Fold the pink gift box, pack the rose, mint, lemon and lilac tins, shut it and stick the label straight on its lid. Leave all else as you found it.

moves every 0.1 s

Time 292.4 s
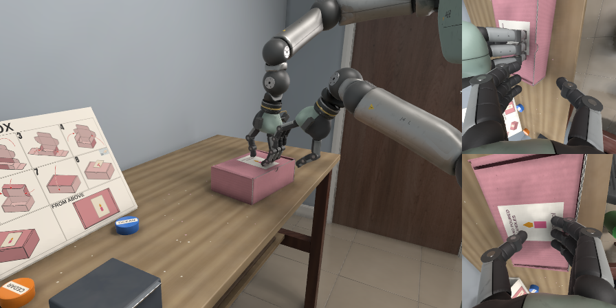C518 R524577497488599511575517436039t500471645i523528646m500528646r477528647e574469538 L541564471457583535564556447060t500539645i523462647m500462646r477462647e601540371

R501506499e498500496
R501505501e499503497
hold
R501501501
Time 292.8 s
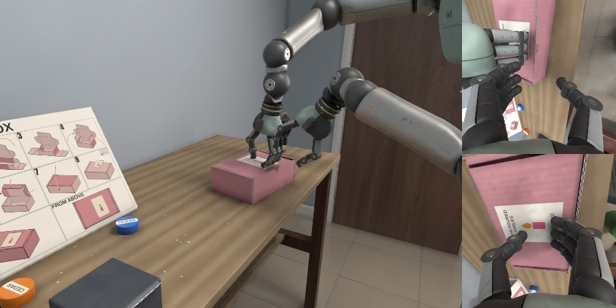C518 R524578497488599511575517436039t500471645i523528646m500527646r477528646e573469538 L541564471457583535564556447060t500539645i523462647m500462646r477462647e601540371

R500492501
R500482501
R501483500
R502493500
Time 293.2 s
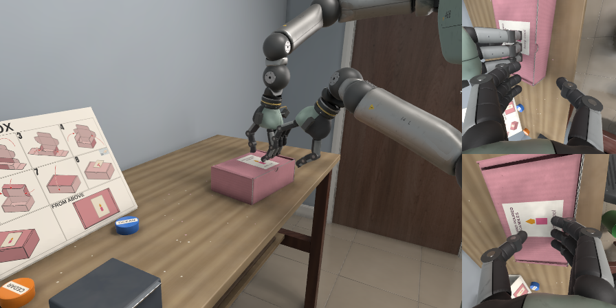C518 R524573497487599511575517436039t500471645i523528646m500528646r477528647e573466539 L541564471457583535564556447060t500539645i523462647m500462646r477462647e601540371

hold
hold
hold
hold
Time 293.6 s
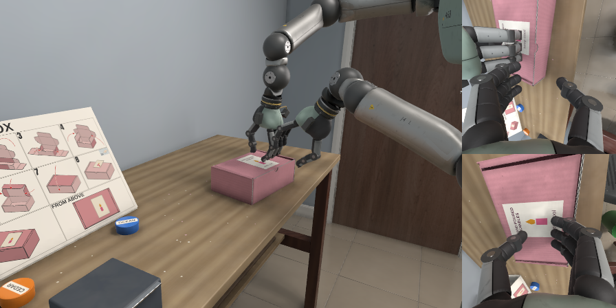C518 R523573497488599511575517436039t500471645i523528646m500528646r477528647e574466539 L541564471457583535564556447060t500539645i523462647m500462646r477462647e601540371

hold
L502499500
hold
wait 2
Le496499501
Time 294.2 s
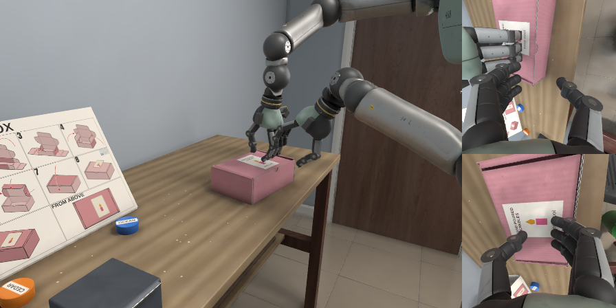C518 R523573497488599511575517436039t500471645i523528646m500528646r477528647e574466539 L541564471457583535564556447060t500539645i523462647m500462646r477462647e601540371

hold
Le491498503
Le488497504
L501499500e488497504
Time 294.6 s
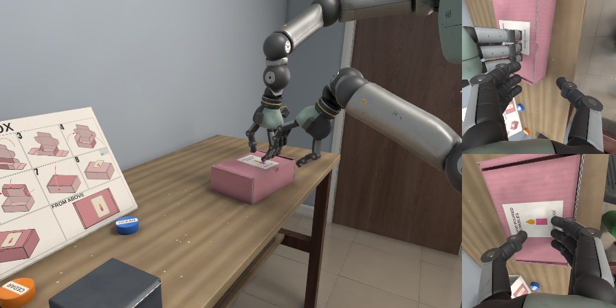C518 R523573497488599511575517436039t500471645i523528646m500528646r477528647e574466539 L541564471456583535564556447060t500539645i523462647m500462646r477462647e596538371

Le489498505
Le488497505
Le485496505
Le483494505
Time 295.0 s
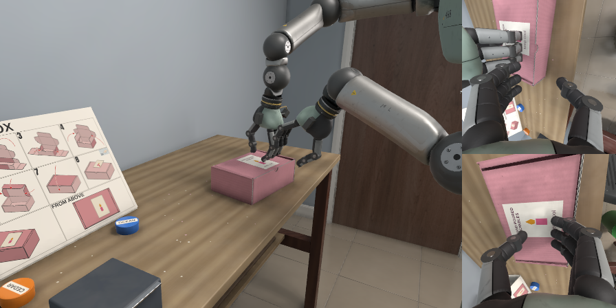C518 R523573497488599511575517436039t500471645i523528646m500528646r477528647e573466539 L541564471456583535563556447060t500539645i523462647m500462646r477462647e590536372

Le481493504
Le478491503
L501500501e476489502
Le472486500
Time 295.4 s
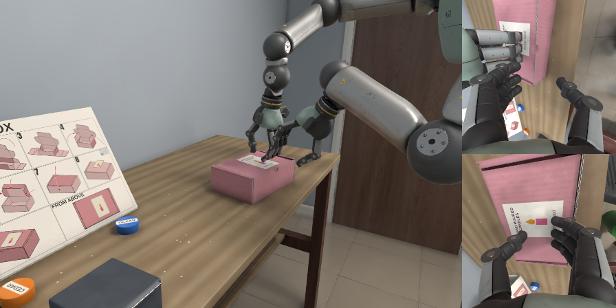C518 R523573497488599511575517436039t500471645i523528646m500528646r477528647e574466539 L541564471456583535563556447060t500539645i523462647m500462646r477462647e580532372

L501499500e469482499
L502499500e468479499
Rt500499500m500501500 Lt500501500e468477498
R512495510t500496500i500504500m500504500r500504500 L495497488t500504500i500496500m500496500r500496500e470474486
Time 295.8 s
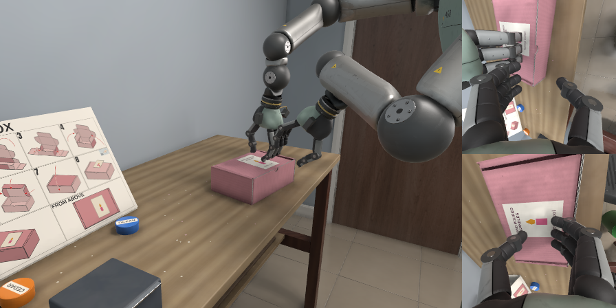C518 R524573498488599511575517436040t500470645i523528646m500528646r477528647e574466539 L541564470456583535563556447060t500540645i523462647m500462646r477462647e567523372

R526490525t500492500i500507500m500508500r500507500 L487495470500501500500t500508500i500492500m500493500r500492500e482477467
R535489534t500489500i500510500m500511500r500510500 L484493460499502500500t500511500i500489500m500490500r500489500e493481457
R539490536t500488500i500512500m500512500r500512500 L484492457t500512500i500488500m500488500r500488500e499482456
R539494537t500487500i500512500m500512500r500512500 L482491457499501500500t500513500i500488500m500488500r500488500
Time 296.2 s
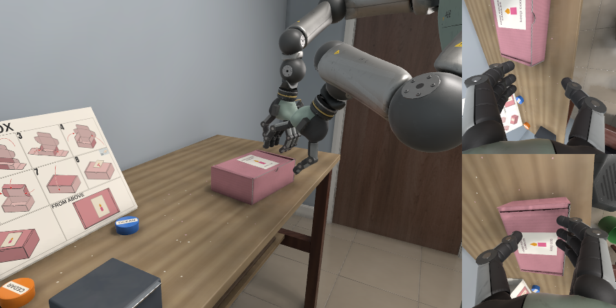C518 R539568512487598511575517436062t500460645i523539646m500539647r477539647e584462554 L533562453457583535563555445081t500550645i523450647m500451647r477450647e563514355

R537499536t500487500i500513500m500512500r500512500 L482493458499501500500t500513500i500488500m500488500r500488500
R536505537t500487500i500512500m500512500r500512500 L481494459499501500500t500514500i500488500m500488500r500488500e511484460
R535510537t500487500i500512500m500512500r500512500 L482494459499501500500t500513500i500488500m500488500r500488500e513484462
R534512538t500487500i500512500m500512500r500512500 L483493458499502501500t500511501i500489500m500488500r500489500
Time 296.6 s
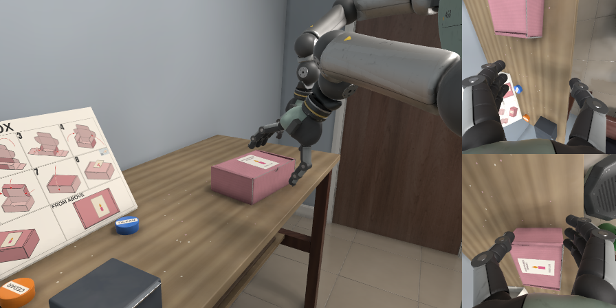C518 R554571529487599511575517436090t500446645i523553647m500553647r477553647e600462569 L525559435457584534562555443110t500565645i523436647m500436647r477436647e567507338

R532513538t500486500i500512500m500512500r500512500e539502524 L483493459t500513499i500489499m500491500r500489499
R522509527t500487500i500512500m500512500r500512500e527501515 L488495471t500508500i500492499m500492499r500492499
R509504511t500486500i500511500m500511500r500512500e510501505 L495497488t500506500m500495500r500495500
Rt500489500i500511500m500511500r500509500 L499499498t500503500
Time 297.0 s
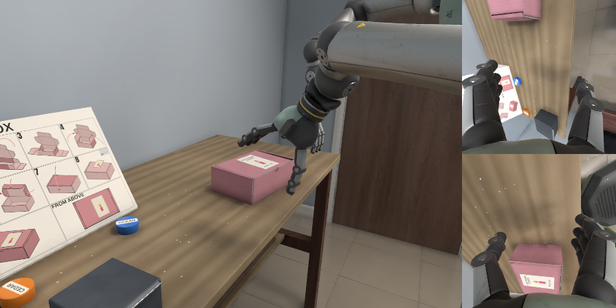C518 R562575538487599511575517436120t500431646i523568647m500568647r477568647e612463576 L521557425457584535561555443126t500575645i523426646m500426646r477426646e571500327

Rt500494500i500508500m500508500r500508500
R501499499t500495500
hold
Rt500498499
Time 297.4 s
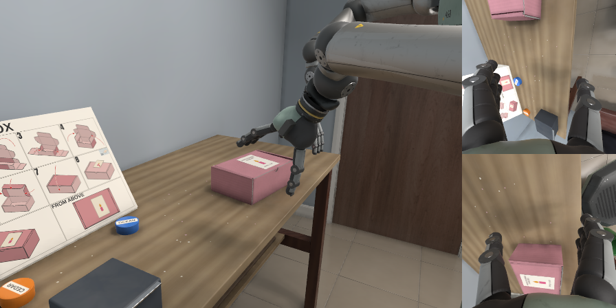C518 R561575538487599511575517436126t500424645i523574647m500574647r477574647e612463576 L520557425457584534561555443126t500576645i523426646m500426647r477426647e571500327

L503499499
hold
hold
hold
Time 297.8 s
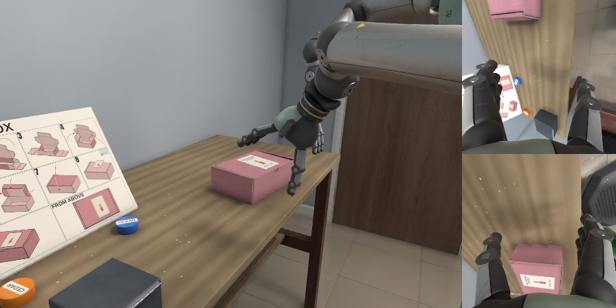C518 R561575538487599512575517436126t500424645i523574647m500574647r477574647e612463576 L521557425457584534561555443126t500576645i523426646m500426647r477426647e571500327

hold
hold
hold
hold
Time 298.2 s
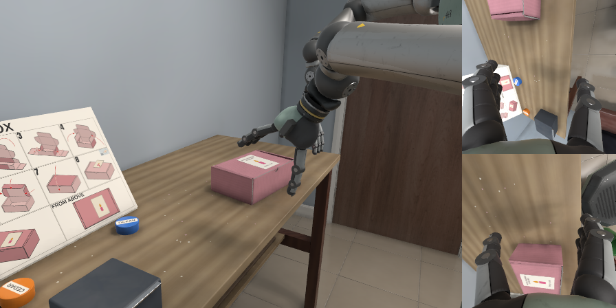C518 R561575538487599512575517436126t500424645i523574647m500574647r477574647e612463576 L521557425457584534561555443126t500576645i523426646m500426647r477426647e571500327

hold
hold
hold
hold
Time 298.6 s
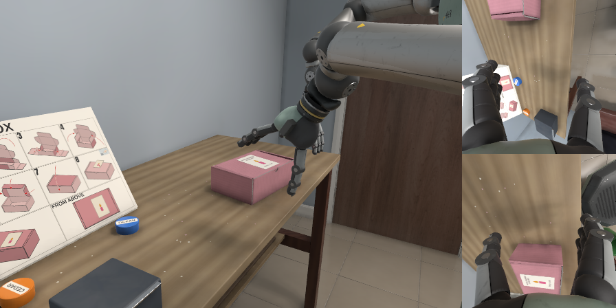C518 R561575538487599511575517436126t500424645i523574647m500574647r477574647e612463576 L521557425457584534561555443126t500576645i523426646m500426647r477426647e571500327

done
